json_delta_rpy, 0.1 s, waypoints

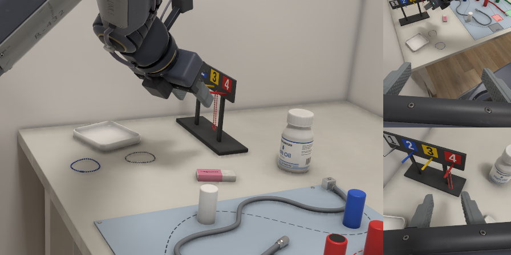R 600 103 116, 72 28 -64, 37 -93 1, 43. L 172 253 285, 69 -39 -60, -55 -83 -9, 110. Camera 66 -697 413, 52 78 -34, 84 -53 7

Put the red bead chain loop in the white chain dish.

{"right": {"position": {"x": 6.1, "y": 1.3, "z": -3.7}, "rotation": {"roll": 0.7, "pitch": -0.3, "yaw": -1.4}}, "left": {"position": {"x": -0.9, "y": -0.9, "z": 0.6}, "rotation": {"roll": 0.0, "pitch": 0.0, "yaw": -0.1}}}
